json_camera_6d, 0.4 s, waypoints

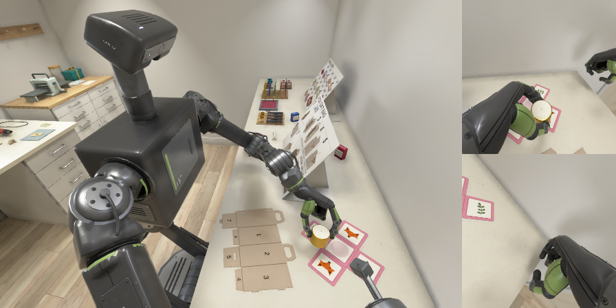R 310 385 388, -2 84 54, 100 0 3, 14, tips 17 26 106, 17 67 108, 6 43 74, -10 40 66, -21 39 60. L 246 217 586, 2 100 -1, -100 2 7, 41, tips 15 -19 124, 23 -75 125, 7 -75 125, -10 -42 56, -22 -42 51. Base. Camera 641, -7 -81 -59
{"right": {"position": [0.310, 0.385, 0.388], "rotation": [-0.029, -0.539, 0.842, 0.999, 0.000, 0.034], "gripper": 0.014, "thumb": [0.017, 0.026, 0.106], "index": [0.017, 0.067, 0.108], "middle": [0.006, 0.043, 0.074], "ring": [-0.010, 0.040, 0.066], "little": [-0.021, 0.039, 0.060]}, "left": {"position": [0.246, 0.217, 0.586], "rotation": [-0.071, -0.008, -0.997, -0.997, 0.024, 0.071], "gripper": 0.041, "thumb": [0.015, -0.019, 0.124], "index": [0.023, -0.075, 0.125], "middle": [0.007, -0.075, 0.125], "ring": [-0.010, -0.042, 0.056], "little": [-0.022, -0.042, 0.051]}, "base": [0.000, 0.000, 0.000]}

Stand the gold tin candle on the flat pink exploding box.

{"right": {"position": [0.362, 0.320, 0.439], "rotation": [0.158, -0.539, 0.827, 0.987, 0.100, -0.124], "gripper": 0.014, "thumb": [0.017, 0.026, 0.106], "index": [0.018, 0.067, 0.107], "middle": [0.006, 0.043, 0.074], "ring": [-0.010, 0.040, 0.066], "little": [-0.021, 0.039, 0.059]}, "left": {"position": [0.306, 0.221, 0.602], "rotation": [0.168, -0.029, -0.985, -0.966, 0.196, -0.170], "gripper": 0.027, "thumb": [0.016, -0.036, 0.121], "index": [0.022, -0.066, 0.124], "middle": [0.006, -0.066, 0.123], "ring": [-0.011, -0.042, 0.056], "little": [-0.021, -0.041, 0.052]}, "base": [0.000, 0.000, 0.000]}
